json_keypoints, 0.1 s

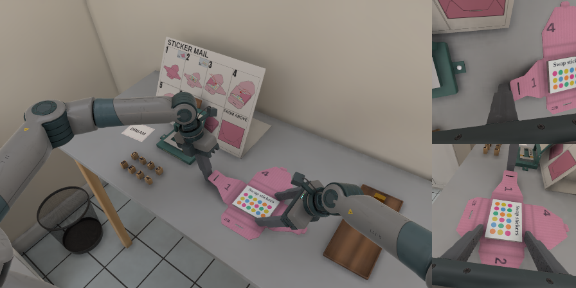R 589 -229 18, 22 66 -71, 95 -32 0, 93. L 655 -20 19, -6 -19 -98, -31 -93 20, 0. Camera 34 -343 845, 65 30 -70, 33 -94 -10
{"right": {"points": [561.9, -308.8, 103.8, 535.0, -211.0, 18.3, 642.3, -247.1, 18.2]}, "left": {"points": [662.0, 2.9, 136.3, 652.1, -28.8, 20.6, 658.2, -10.2, 16.7]}}

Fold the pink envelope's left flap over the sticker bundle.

{"right": {"points": [561.7, -308.9, 99.5, 534.5, -211.6, 13.4, 641.9, -247.8, 13.2]}, "left": {"points": [660.8, -2.3, 141.9, 650.2, -35.9, 26.7, 656.3, -17.3, 22.5]}}
